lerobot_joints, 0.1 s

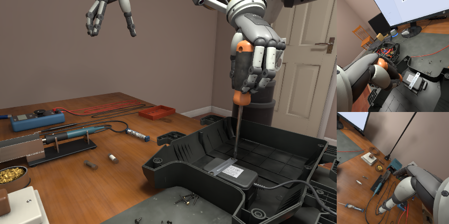R joints 108 35 -107 109 -125 70 -95, 594 -69 281, 0 0 -100, 100 0 0, 81, tips 13 -10 103, 18 89 104, 3 90 105, -11 90 102, -24 88 86. L joints 76 51 -85 117 43 -105 136, 526 241 192, 11 -9 -99, -34 -94 4, 20, tips 13 -23 104, 20 -55 105, 6 -56 104, -9 -36 47, -18 -35 43. Torso joints 263. Camera 836 427 254, -61 -73 -30, -77 64 1
{"right_j1.pos": 107.7, "right_j2.pos": 34.6, "right_j3.pos": -106.5, "right_j4.pos": 109.5, "right_j5.pos": -124.6, "right_j6.pos": 69.7, "right_j7.pos": -95.1, "right_grip.pos": 100, "right_thumb_x.pos": 12.5, "right_thumb_y.pos": -10.3, "right_thumb_z.pos": 103.3, "right_index_x.pos": 17.8, "right_index_y.pos": 89.0, "right_index_z.pos": 104.3, "right_middle_x.pos": 3.3, "right_middle_y.pos": 89.6, "right_middle_z.pos": 105.3, "right_ring_x.pos": -10.6, "right_ring_y.pos": 89.9, "right_ring_z.pos": 102.2, "right_little_x.pos": -23.7, "right_little_y.pos": 87.8, "right_little_z.pos": 85.8, "left_j1.pos": 76.2, "left_j2.pos": 51.2, "left_j3.pos": -84.6, "left_j4.pos": 116.8, "left_j5.pos": 42.8, "left_j6.pos": -105.4, "left_j7.pos": 135.6, "left_grip.pos": 25, "left_thumb_x.pos": 12.6, "left_thumb_y.pos": -22.9, "left_thumb_z.pos": 103.8, "left_index_x.pos": 20.2, "left_index_y.pos": -54.6, "left_index_z.pos": 104.6, "left_middle_x.pos": 5.7, "left_middle_y.pos": -56.4, "left_middle_z.pos": 104.0, "left_ring_x.pos": -8.8, "left_ring_y.pos": -35.9, "left_ring_z.pos": 46.7, "left_little_x.pos": -18.4, "left_little_y.pos": -35.3, "left_little_z.pos": 43.0, "t1.pos": 262.7}

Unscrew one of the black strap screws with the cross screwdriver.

{"right_j1.pos": 107.3, "right_j2.pos": 34.4, "right_j3.pos": -106.7, "right_j4.pos": 109.2, "right_j5.pos": -124.8, "right_j6.pos": 69.4, "right_j7.pos": -95.1, "right_grip.pos": 100, "right_thumb_x.pos": 12.5, "right_thumb_y.pos": -10.3, "right_thumb_z.pos": 103.3, "right_index_x.pos": 17.8, "right_index_y.pos": 89.0, "right_index_z.pos": 104.3, "right_middle_x.pos": 3.3, "right_middle_y.pos": 89.6, "right_middle_z.pos": 105.3, "right_ring_x.pos": -10.6, "right_ring_y.pos": 89.9, "right_ring_z.pos": 102.2, "right_little_x.pos": -23.7, "right_little_y.pos": 87.8, "right_little_z.pos": 85.8, "left_j1.pos": 77.1, "left_j2.pos": 58.9, "left_j3.pos": -87.5, "left_j4.pos": 121.7, "left_j5.pos": 37.2, "left_j6.pos": -87.3, "left_j7.pos": 112.9, "left_grip.pos": 6, "left_thumb_x.pos": 15.1, "left_thumb_y.pos": -44.1, "left_thumb_z.pos": 96.2, "left_index_x.pos": 18.3, "left_index_y.pos": -47.1, "left_index_z.pos": 102.9, "left_middle_x.pos": 5.1, "left_middle_y.pos": -48.6, "left_middle_z.pos": 101.0, "left_ring_x.pos": -9.0, "left_ring_y.pos": -36.1, "left_ring_z.pos": 46.4, "left_little_x.pos": -18.1, "left_little_y.pos": -35.3, "left_little_z.pos": 43.2, "t1.pos": 263.3}
